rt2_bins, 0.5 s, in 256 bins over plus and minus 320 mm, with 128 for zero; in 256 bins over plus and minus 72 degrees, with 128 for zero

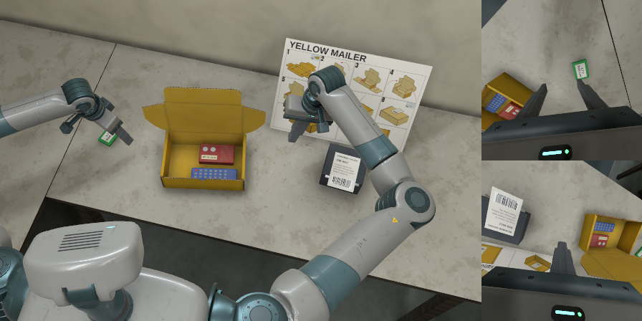R 657 -258 172, -3 21 -98, -13 97 21, 0. L 628 258 90, 18 -14 -97, 47 88 -4, 78. Base. Camera -73 -227 1396, 46 7 -89, 17 -99 1

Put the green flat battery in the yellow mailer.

0 128 128 128 128 128 128 255 134 142 124 131 130 139 100 128 128 128
